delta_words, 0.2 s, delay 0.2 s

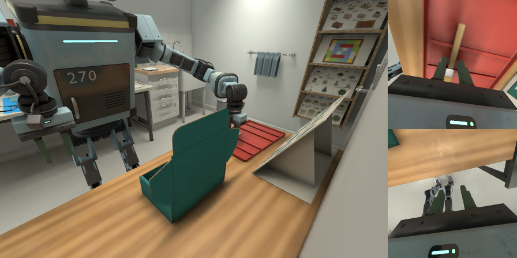R -367 284 399, -1 100 1, -70 0 -71, 38. L 182 410 741, 1 100 1, 65 0 -76, 28. Base. Camera 442, 0 45 89, 100 -1 0

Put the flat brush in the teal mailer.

R right 0 L down 11 tipaway 0 B500500500
